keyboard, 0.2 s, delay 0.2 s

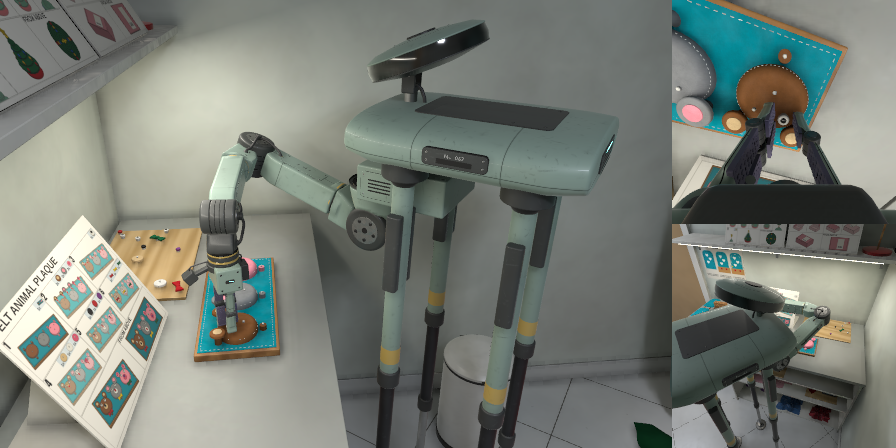R -224 689 969, 0 100 0, 42 0 -91, 23. Base. Camera 752, 0 43 90, 100 -1 0

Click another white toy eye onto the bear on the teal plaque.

> r9 x1
